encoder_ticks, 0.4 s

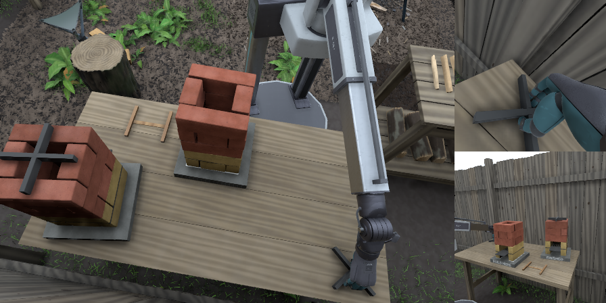R joints 7 75 310 -3 -39 5, 919 -101 19, 0 0 -100, 98 -18 0, 34, tips 15 20 122, 21 72 123, 4 65 123, -12 71 120, -28 79 107. Torso joints 619. Base. Camera 861 -567 990, -42 12 -90, 18 98 4
2130,2906,310,2011,1607,2103,34,15,20,122,21,72,123,4,65,123,-12,71,120,-28,79,107,619,0,0,2048

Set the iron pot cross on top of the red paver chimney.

2130,2906,310,2011,1607,2104,30,15,20,122,21,72,123,4,57,123,-12,71,120,-27,79,107,619,0,0,2048
